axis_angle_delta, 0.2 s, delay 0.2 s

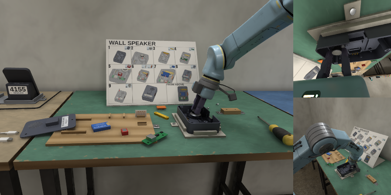R 600 -131 842, 7 29 -96, -97 24 0, 24. Base. Camera 79 264 1091, 89 -34 -31, -35 -94 3

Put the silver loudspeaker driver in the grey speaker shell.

position: 0.0 0.0 -0.8; gripper: 0.0
base: 0.0 0.0 0.0
